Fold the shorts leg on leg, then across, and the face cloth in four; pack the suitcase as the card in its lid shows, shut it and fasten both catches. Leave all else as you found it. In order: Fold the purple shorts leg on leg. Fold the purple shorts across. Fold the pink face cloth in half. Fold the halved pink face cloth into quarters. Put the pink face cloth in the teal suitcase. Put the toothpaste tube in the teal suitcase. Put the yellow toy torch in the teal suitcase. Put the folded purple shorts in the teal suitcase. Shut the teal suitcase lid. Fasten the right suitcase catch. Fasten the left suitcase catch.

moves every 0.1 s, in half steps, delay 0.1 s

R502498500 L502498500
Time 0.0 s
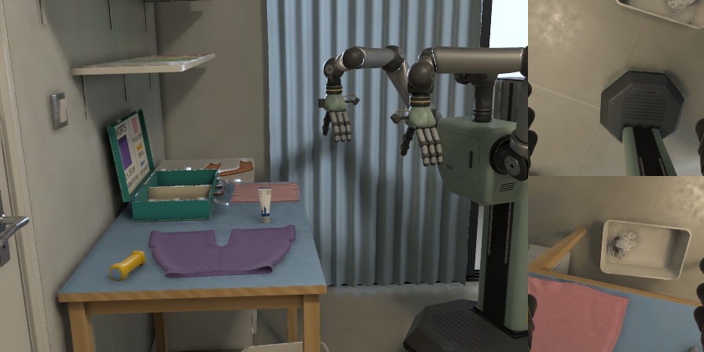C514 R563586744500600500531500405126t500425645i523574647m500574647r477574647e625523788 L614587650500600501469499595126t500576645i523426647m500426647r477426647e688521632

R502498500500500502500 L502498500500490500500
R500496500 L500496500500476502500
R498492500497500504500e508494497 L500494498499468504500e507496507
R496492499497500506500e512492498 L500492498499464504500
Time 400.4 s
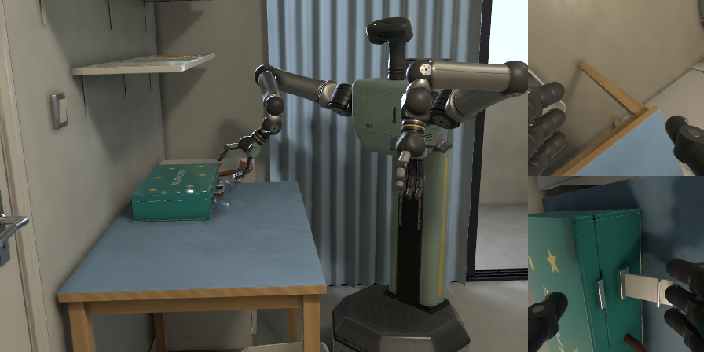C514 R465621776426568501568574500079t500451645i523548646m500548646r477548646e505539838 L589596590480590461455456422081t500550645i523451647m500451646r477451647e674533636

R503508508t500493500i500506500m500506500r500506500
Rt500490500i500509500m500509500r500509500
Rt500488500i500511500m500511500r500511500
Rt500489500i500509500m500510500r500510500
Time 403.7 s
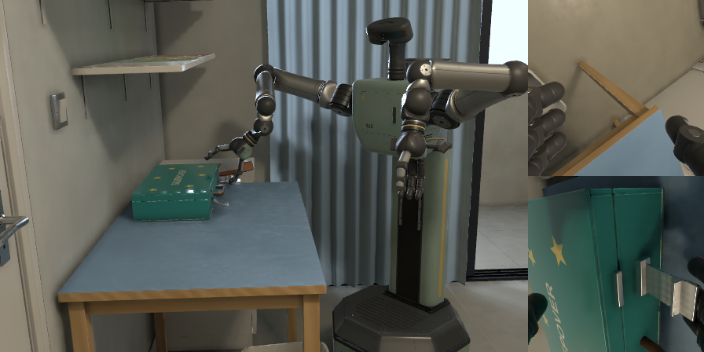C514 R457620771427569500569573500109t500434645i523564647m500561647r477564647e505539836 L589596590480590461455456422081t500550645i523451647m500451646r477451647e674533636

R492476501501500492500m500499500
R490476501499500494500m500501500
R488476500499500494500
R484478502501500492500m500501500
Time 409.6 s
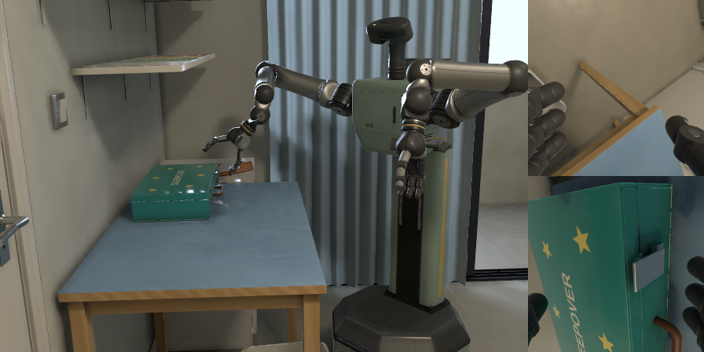C514 R457612769430572500572570500112t500434645i523564647m500564647r477564647e506535837 L589596590480590461455456422081t500550645i523451647m500451646r477451647e674532636

R508500455
R509502451500500502500
R509502447500500502500e496478427
R511502445500500502500e503470420
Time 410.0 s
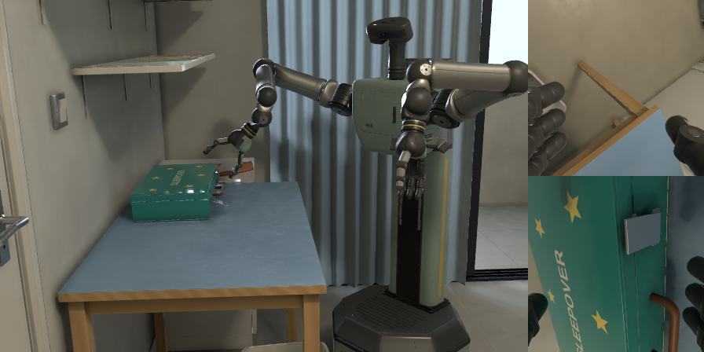C514 R458613759430571500571570500112t500434645i523564647m500564647r477564647e504532825 L589596590480590461455456422081t500550645i523451647m500451646r477451647e674532636

R509502445499500504500e505472420
R510504443e504484422
R512504441500500502500
R512504437500500502500
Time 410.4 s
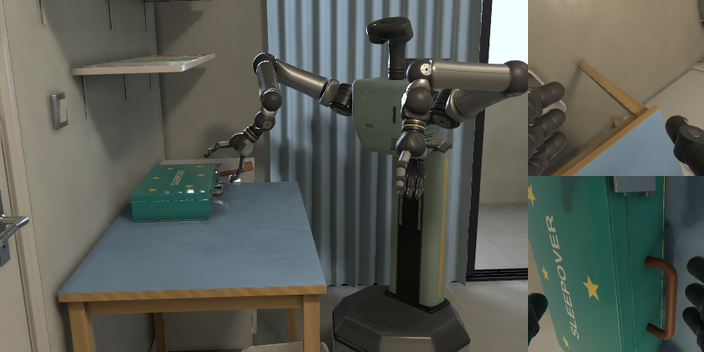C514 R459614747428569500569572500112t500434645i523564647m500564647r477564647e504526808 L589596590480590461455456422081t500550645i523451647m500451646r477451647e674532636

R510504439500500502500
R512506439500500502500e512502427
R512508439499498504500e523490422
R512506441e524492427
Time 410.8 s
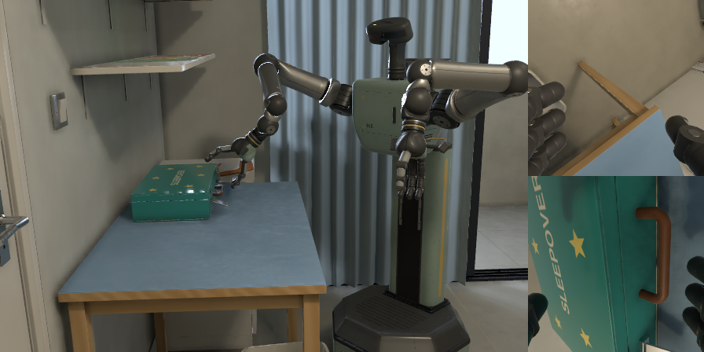C514 R462615732427568501568573500112t500434645i523564647m500564647r477564647e506527792 L589596590480590461455456422081t500550645i523451647m500451646r477451647e674533636

R510506443500500502500e519504434
R509508445
R507512448
R506512452
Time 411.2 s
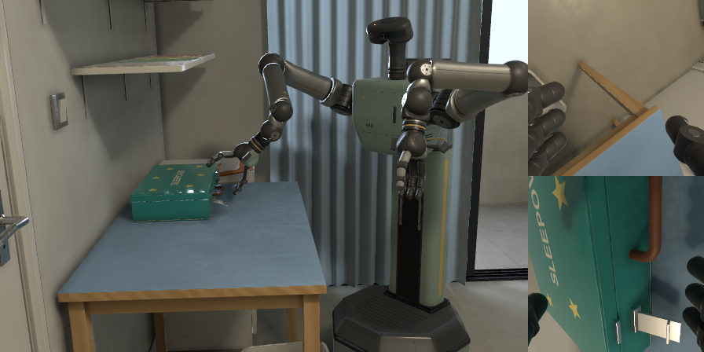C514 R464617719426567501567574500112t500434645i523564647m500564647r477564647e510526778 L589596590479590461455456422081t500550645i523451647m500451646r477451647e674532636

R506514456
R506518458
R505518462
R504516468
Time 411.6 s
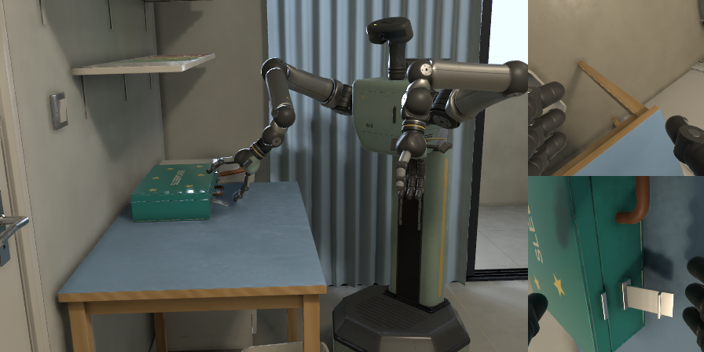C514 R464620709426567501567574500112t500434645i523564647m500564647r477564647e513531768 L589596590480590461455456422081t500550645i523451647m500451646r477451647e674532636

R503510478
hold
R500500502
hold
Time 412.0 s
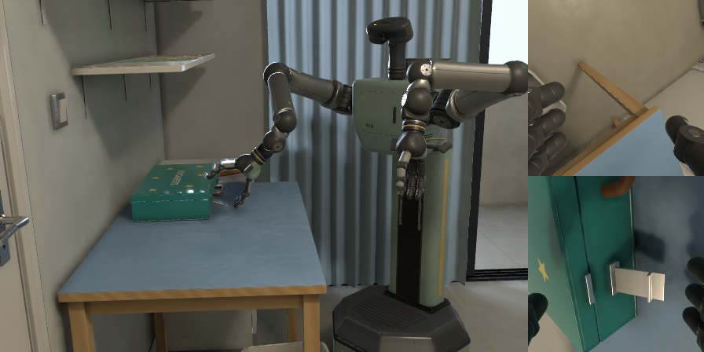C514 R465623703426567501567574500112t500434645i523564647m500564647r477564647e514534763 L589596590480590461455456422081t500550645i523451647m500451646r477451647e674532636

hold
R502498502
R500498502
R496504497
R491510493
